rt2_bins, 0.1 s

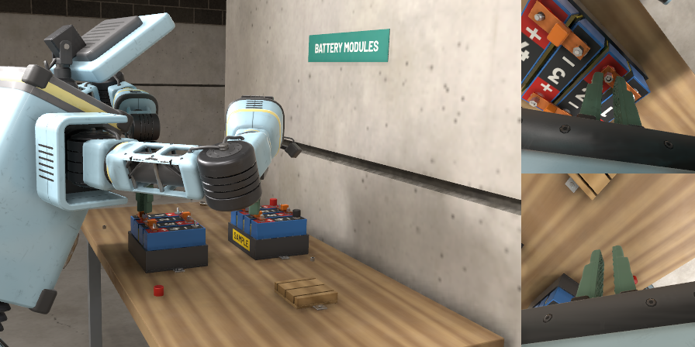R 370 -385 198, 0 0 -100, -73 -68 0, 13. L 318 -17 135, 0 0 -100, -24 97 0, 14. Base. Camera -467 -1329 495, 66 73 -17, 74 -67 3

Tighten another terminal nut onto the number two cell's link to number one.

0 128 128 128 128 128 128 225 128 128 128 128 128 170 224 128 128 128
